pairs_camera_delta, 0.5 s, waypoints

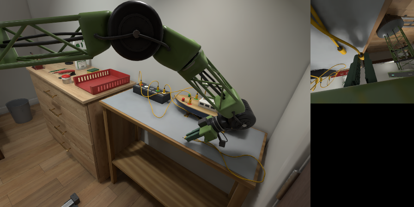R 139 157 707, -71 48 52, -31 44 -84, 12. Base. Camera 1345, 6 -88 -48

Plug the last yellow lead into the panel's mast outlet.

position x=-140 y=-98 z=+93 rotation rx=+0.0 ry=-0.1 rz=+0.0 grip=-12 | base forward=+0 left=+0 turn_left=+0.0
